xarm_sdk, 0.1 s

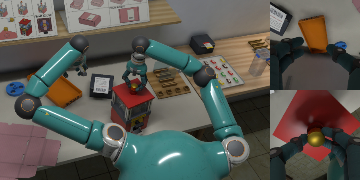R 421 157 268, 0 0 -100, -23 -97 0, 20, tips 0 -19 145, 12 19 147, -12 19 147. L 431 432 295, 30 17 -94, -56 83 -3, 40, tips 0 29 145, 12 -28 146, -12 -28 146. Base. Camera -659 239 1318, 71 -6 -70, 3 -99 12
right.set_servo_cartesian([420.5, 157.0, 267.7, 179.8, 0.1, -13.2])
right.set_gripper_position(138)
right.move_thumb(0.0, -18.8, 145.1)
right.move_index(11.5, 18.9, 146.8)
right.move_middle(-11.5, 18.6, 146.7)
left.set_servo_cartesian([431.2, 432.2, 295.1, -178.3, 20.0, -145.4])
left.set_gripper_position(268)
left.move_thumb(0.0, 29.1, 145.3)
left.move_index(11.5, -27.7, 146.4)
left.move_middle(-11.5, -27.7, 146.4)
base.move(0.0, 0.0, 0.0)

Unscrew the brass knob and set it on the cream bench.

right.set_servo_cartesian([420.7, 155.2, 277.2, 179.8, 0.1, -13.4])
right.set_gripper_position(35)
right.move_thumb(0.0, -8.7, 141.3)
right.move_index(11.5, 11.4, 144.5)
right.move_middle(-11.5, 10.1, 143.6)
left.set_gripper_position(272)
left.move_thumb(0.0, 29.5, 145.3)
left.move_index(11.5, -28.4, 146.2)
left.move_middle(-11.5, -28.4, 146.2)
